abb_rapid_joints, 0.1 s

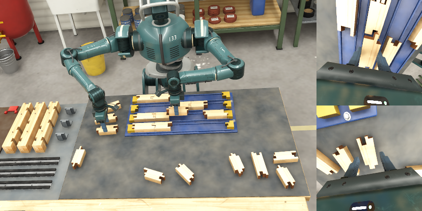R joints 104 57 -114 101 -84 77 -52, 465 -298 55, 0 0 -100, 100 7 0, 59. L joints 87 30 -89 113 -92 90 -6, 383 70 72, 0 -1 -100, -100 -2 0, 43. Torso joints 365. Base. Camera 1688 226 1332, -72 -14 -68, -8 99 -12
T_ROB_R: MoveAbsJ [104.1,56.7,-113.6,100.6,-84.5,77.0,-52.3], vmax, fine, tool0;
T_ROB_R: g_MoveTo 59.2;
T_ROB_L: MoveAbsJ [87.4,30.0,-89.0,113.2,-92.1,90.3,-5.8], vmax, fine, tool0;
T_ROB_L: g_MoveTo 43.3;
Set_torso [365.1];
Set_base [0.0,0.0,0.0];

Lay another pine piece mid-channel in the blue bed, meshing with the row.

T_ROB_R: MoveAbsJ [104.1,56.7,-113.6,100.6,-84.5,76.9,-52.3], vmax, fine, tool0;
T_ROB_L: MoveAbsJ [87.0,29.9,-89.3,112.9,-92.6,89.9,-5.8], vmax, fine, tool0;
T_ROB_L: g_MoveTo 33.8;
Set_base [0.1,0.0,0.0];
